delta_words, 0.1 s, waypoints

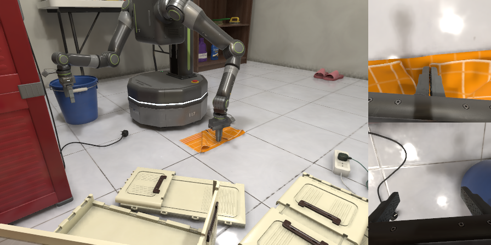R -631 404 1206, 0 100 0, -61 0 79, 110. L 179 611 1095, 0 100 0, -88 0 -47, 2. Camera 634, 0 42 91, 100 1 0

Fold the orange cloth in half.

R left 1 up 1 tipaway 0 L up 20 tipaway 0 open 3
